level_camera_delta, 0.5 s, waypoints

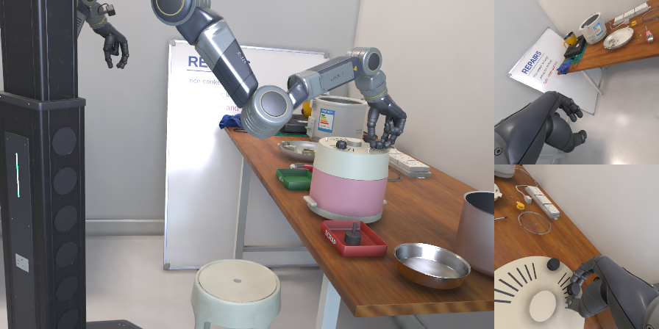R 373 253 1189, 0 100 -1, 89 1 46, 24, tips 15 27 124, 24 65 125, 7 66 126, -10 40 66, -22 39 60. L -429 147 1577, 0 100 0, -60 0 -80, 23, tips 15 -28 124, 24 -66 126, 7 -66 125, -10 -40 66, -22 -39 60. Base. Camera 460, 2 28 96, 100 -9 0

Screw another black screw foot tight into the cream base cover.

R500500500500500500481t502518496i498491498m499491497r500500497l501500498 L500500500500500500501t500500500i500500500m500500500r500500500l500500500 B500500500
